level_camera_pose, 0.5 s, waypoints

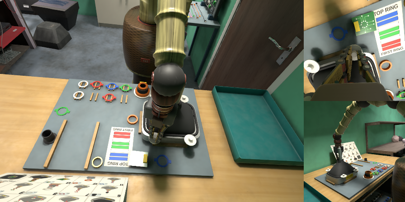R 67 535 298, 0 100 0, -96 0 29, 13. Base. Camera 1400, 8 75 66, 99 -10 0
R517634325500600500404500529013 B500500500

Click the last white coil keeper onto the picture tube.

R517635325500600501404500530009
